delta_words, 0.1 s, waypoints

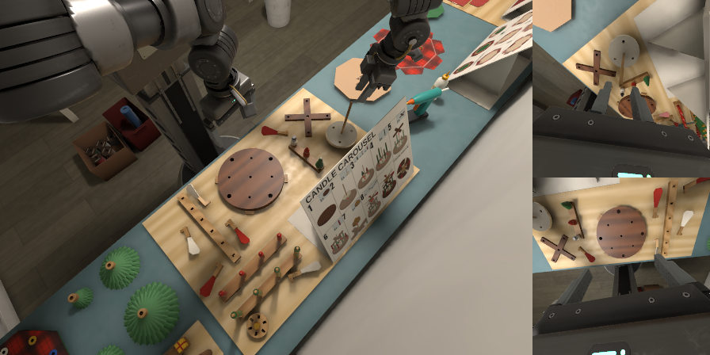R -113 535 387, 0 100 0, -63 0 -77, 110. L 228 624 543, -25 97 1, -2 0 -100, 34. Base. Camera 877, -7 91 41, 100 7 0

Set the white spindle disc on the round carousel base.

R right 0 L left 4 down 10 tipaway 0
